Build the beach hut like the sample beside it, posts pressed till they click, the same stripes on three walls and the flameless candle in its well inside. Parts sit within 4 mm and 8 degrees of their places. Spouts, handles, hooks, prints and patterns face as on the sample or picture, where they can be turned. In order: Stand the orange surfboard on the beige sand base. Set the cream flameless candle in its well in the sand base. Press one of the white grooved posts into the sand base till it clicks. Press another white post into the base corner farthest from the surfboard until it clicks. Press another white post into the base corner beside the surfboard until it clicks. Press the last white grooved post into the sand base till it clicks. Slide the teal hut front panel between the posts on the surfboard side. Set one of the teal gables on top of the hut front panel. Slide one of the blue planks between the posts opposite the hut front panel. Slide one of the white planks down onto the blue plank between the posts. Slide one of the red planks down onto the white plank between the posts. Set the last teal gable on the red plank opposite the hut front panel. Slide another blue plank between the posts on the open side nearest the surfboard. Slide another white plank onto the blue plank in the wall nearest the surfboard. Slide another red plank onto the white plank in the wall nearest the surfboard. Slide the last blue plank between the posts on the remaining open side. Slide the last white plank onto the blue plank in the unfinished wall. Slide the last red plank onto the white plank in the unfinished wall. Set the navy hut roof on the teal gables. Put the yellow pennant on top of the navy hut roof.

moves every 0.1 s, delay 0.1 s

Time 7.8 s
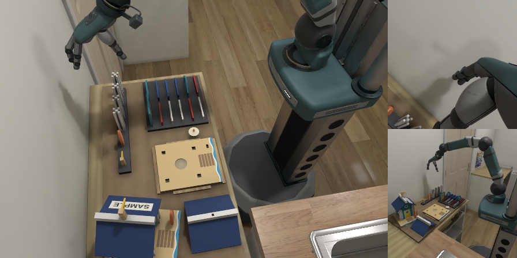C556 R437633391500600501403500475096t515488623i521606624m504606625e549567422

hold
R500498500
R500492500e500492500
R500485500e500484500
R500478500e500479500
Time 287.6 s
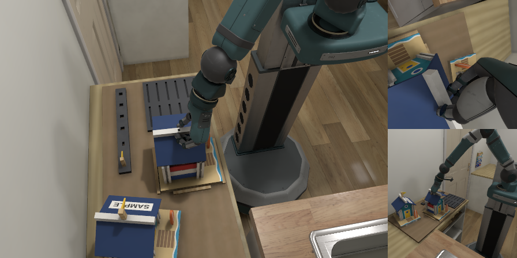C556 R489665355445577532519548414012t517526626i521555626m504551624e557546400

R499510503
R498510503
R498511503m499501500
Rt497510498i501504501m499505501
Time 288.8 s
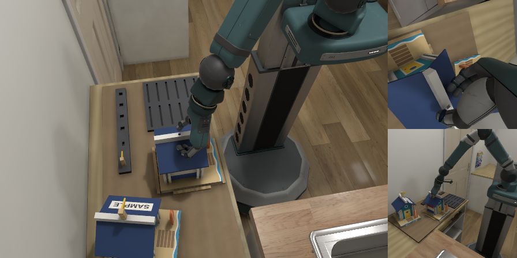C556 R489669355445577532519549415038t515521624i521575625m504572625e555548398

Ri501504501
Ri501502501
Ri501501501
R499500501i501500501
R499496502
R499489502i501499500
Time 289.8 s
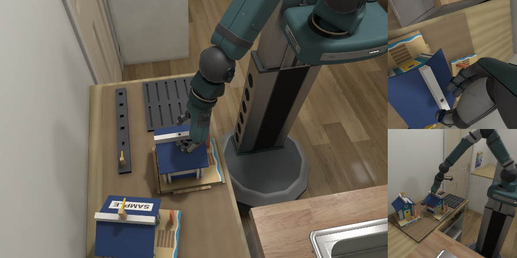C556 R489662355445577532519549415036t516521624i522573626m504572625e559544401

hold
R500498500
hold
hold
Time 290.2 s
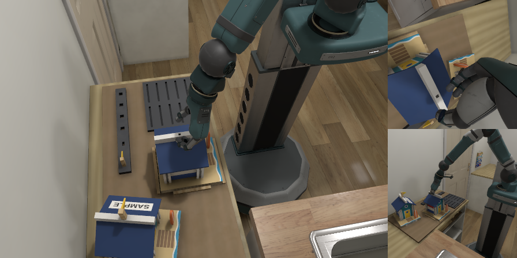C556 R489660355445577532519549415036t516521624i522572625m504572625e559543402

hold
hold
hold
R501500499
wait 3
Rt499499501i499502501m500499500
Rt499492502i498510502m500492496
Rt499481502i496522502m501478479
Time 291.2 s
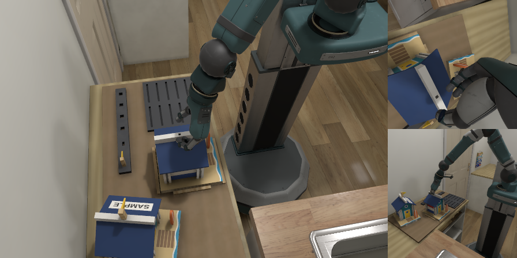C556 R489660355445577532519549415037t515521625i521573626m504572625e559543402

Rt500474499i495525499m502472459
Rt501474497i496523496m502480459
hold
Rm501500487
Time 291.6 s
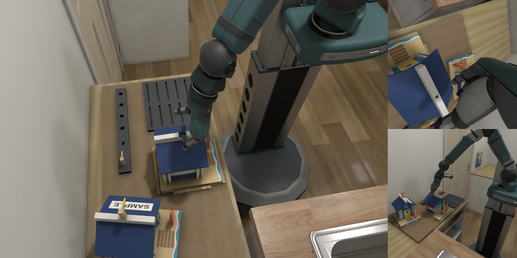C556 R489660355445577532519549415063t515493624i516599626m506543583e559543402

Rm500501494
hold
hold
hold
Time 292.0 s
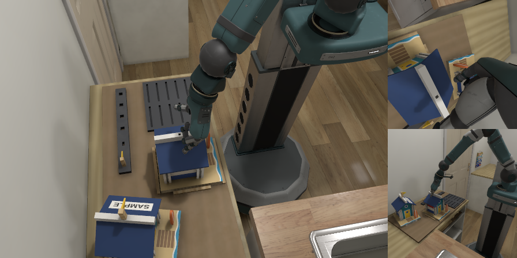C556 R489660355445577532519549415071t515488623i516603625m506544575e559543402

R496498500499504499500t499505501i499497501
R491495500497509498500t499516502i499487501
R486494500495514497500t500516501
R484495500495517497500t500513500i500490499
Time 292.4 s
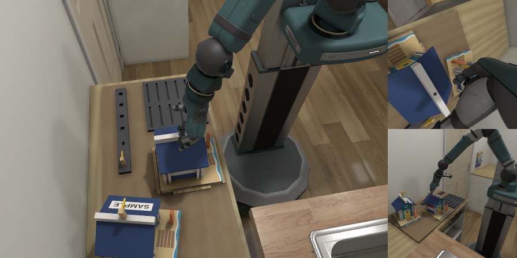C556 R486658355451580535510545411053t515500625i515592626m506544575e558544402

R482496500494518496500t500510499i500492499
R482497500494518496500t500513500i500489500
R482498500494518497500t500514500i500487500
R482498501494518497500t500512500i500488500
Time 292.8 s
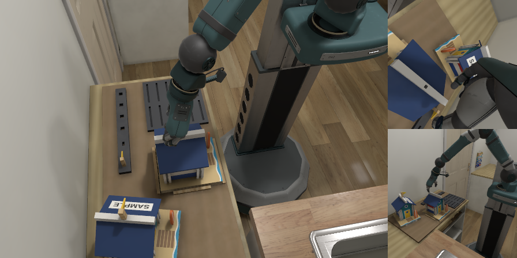C556 R479657355466586539487537408032t515514624i515580625m506544575e554547402

R483499501494518497500t500509500i500488500
R482500501494518497500t500508500i500495500
R482501501494517497500t500501500i500495500
R482500501493517497500t500503500i500497500
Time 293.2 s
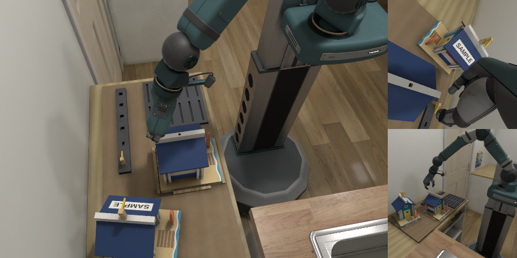C556 R472657356481591538465530411018t515524624i515571625m506544574e550550402

R483500501493518497500t500501500i500496500m500500499
R483500501493518497500t500503499i500495499m500500497
R482501501493517497500t500502500i500497500m501500500
R482502502493517497500t500501500i500501500m500500501
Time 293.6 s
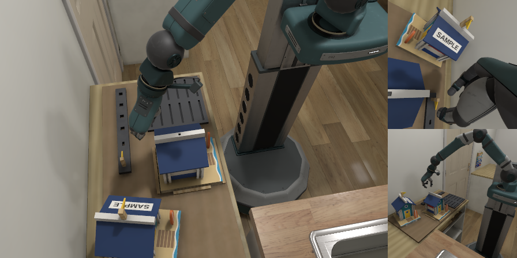C556 R465658356495595532444524421014t515526624i515566625m506543573e545553402

R482503502493518497500i500502500
R483503502493518497500
R483505502493517497500
R482506502493517498500
